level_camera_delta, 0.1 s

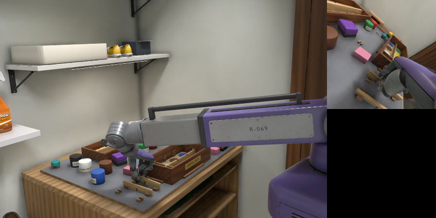R -103 490 1039, 0 100 0, 59 0 81, 1, tips 15 41 121, 23 58 122, 6 57 123, -8 28 68, -17 30 59. Base. Camera 535, -1 22 98, 100 3 0

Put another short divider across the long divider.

R505462506500500500499t502514494i499495498m499488495r500500497l501501499 B500500500
